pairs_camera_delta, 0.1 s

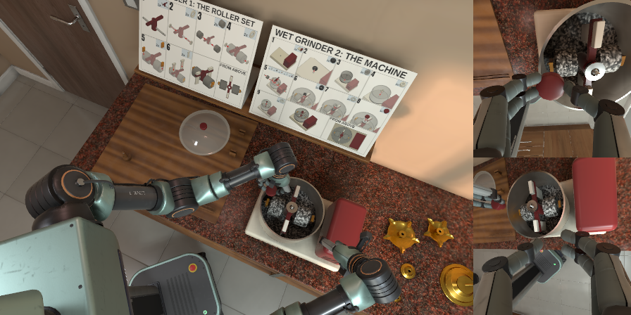R 279 255 888, -12 -5 99, 86 50 13, 25, tips 0 -22 145, 12 20 147, -12 21 147. L 126 110 1065, -1 46 89, 88 43 -21, 31, tips 0 24 145, 12 -22 146, -12 -26 146. Base. Camera 1300, 0 -38 -92

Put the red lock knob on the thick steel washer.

R: position x=+0 y=+0 z=+0 rotation rx=-0.1 ry=+0.0 rz=+0.0 grip=-1 thumb thumb_x=+0 thumb_y=+1 thumb_z=+0 index index_x=+0 index_y=+0 index_z=+0 middle middle_x=+0 middle_y=+0 middle_z=+0 | L: position x=+0 y=+0 z=+0 rotation rx=+0.0 ry=+0.1 rz=+0.0 grip=-15 thumb thumb_x=+0 thumb_y=-25 thumb_z=-10 index index_x=+0 index_y=+17 index_z=-5 middle middle_x=+0 middle_y=+21 middle_z=-7 | base forward=-1 left=-1 turn_left=-4.9
